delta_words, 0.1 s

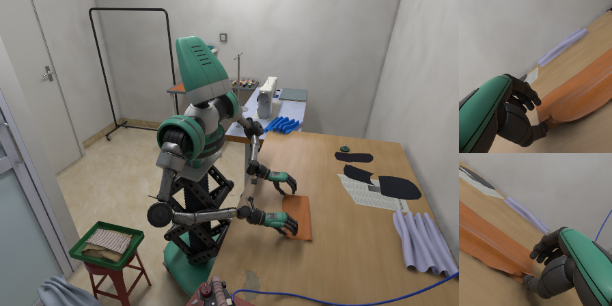R 243 899 871, 56 83 -4, 83 -56 -6, 30, tips 15 24 125, 21 69 126, 4 69 125, -12 70 122, -27 72 110. L 290 897 1124, 52 84 -16, -80 55 23, 29, tips 15 -25 124, 21 -69 125, 4 -69 125, -12 -69 122, -28 -72 109. Base. Camera 1731, -1 51 86, 100 1 0

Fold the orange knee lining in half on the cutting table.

R left 2 tipaway 0 open 1t500500500i500500500m500500500r500500500l499500500 L left 2 tipaway 0 close 1t500500500i500499500m500499500r500500500l500500500 B500500500
